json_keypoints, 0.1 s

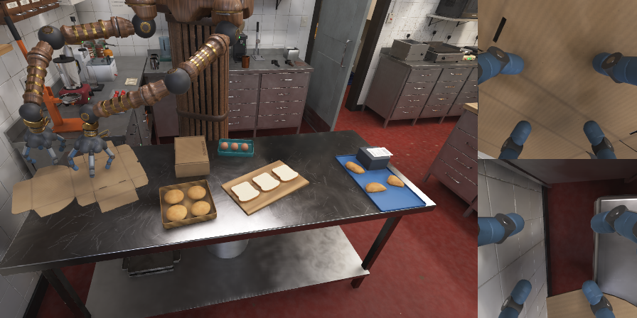R 687 -537 915, -12 -28 -95, 34 89 -31, 109, tips 0 -64 179, 65 0 179, -2 64 179, -64 0 179. L 702 -255 916, 15 -17 -97, -63 74 -23, 112, tips 0 67 179, 64 0 179, 0 -65 179, -65 0 178. Base. Camera 1481 674 1723, -78 -19 -59, -26 96 4
{"right": {"points": [701.9, -502.7, 1029.5, 665.0, -593.8, 935.2, 709.2, -479.2, 895.5], "thumb": [0.0, -64.5, 179.2], "index": [64.7, -0.1, 178.7], "middle": [-2.1, 64.2, 178.6], "ring": [-64.3, 0.1, 178.6]}, "left": {"points": [683.6, -234.9, 1032.7, 660.2, -206.6, 900.8, 743.8, -304.2, 931.0], "thumb": [0.0, 67.0, 178.6], "index": [64.5, 0.0, 178.9], "middle": [-0.1, -64.7, 178.6], "ring": [-64.6, 0.0, 178.4]}, "base": [0.0, 0.0, 0.000]}

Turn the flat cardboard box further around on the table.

{"right": {"points": [743.3, -491.5, 1028.0, 712.5, -588.3, 934.6, 751.0, -464.2, 892.9], "thumb": [0.0, -65.0, 179.0], "index": [64.9, -0.1, 179.3], "middle": [-5.9, 72.2, 179.9], "ring": [-65.3, 0.1, 178.7]}, "left": {"points": [680.8, -232.7, 1023.8, 657.3, -205.4, 890.2, 744.5, -306.0, 925.3], "thumb": [0.0, 72.0, 179.6], "index": [64.2, 0.0, 179.0], "middle": [-0.1, -65.4, 178.7], "ring": [-64.9, -0.4, 178.7]}, "base": [0.0, 0.1, 0.000]}
